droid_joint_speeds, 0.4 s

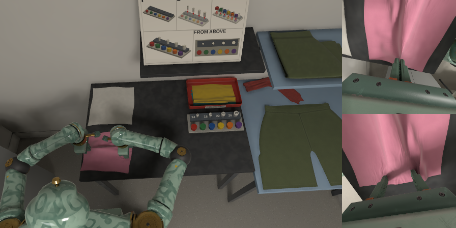R joints 93 31 -84 105 115 -112 20, 511 -109 14, 1 0 -100, 100 -1 1, 62. L joints 85 23 -66 101 125 -137 33, 519 83 52, 0 -1 -100, -100 0 0, 2. Torso joints 174. Base. Camera 100 -313 1197, 46 -3 -89, -6 -100 0

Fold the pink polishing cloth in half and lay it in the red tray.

[0.05, 0.00, 0.00, 0.00, 0.06, -0.02, 0.01, 0.53, 0.00, 0.00, 0.00, 0.00, 0.00, 0.00, 0.00, 0.96, 0.000, 0.000, 0.000, 0.000]
